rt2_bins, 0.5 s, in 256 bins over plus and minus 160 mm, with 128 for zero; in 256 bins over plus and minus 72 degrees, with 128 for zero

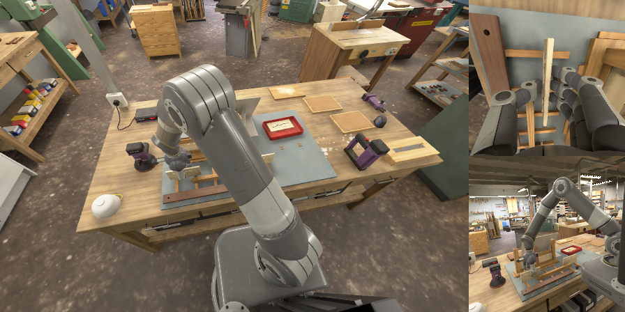R 525 307 87, 11 0 -99, 99 1 11, 8, tips 0 -19 176, 30 13 178, 0 13 178, -30 13 178. Base. Head -11 53. Camera 13 143 847, 59 -11 -80, -19 -98 0

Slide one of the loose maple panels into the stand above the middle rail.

0 136 126 190 131 128 128 255 128 128 128 128 128 128 128 128 128 128 128 128 128 128 128 128 128
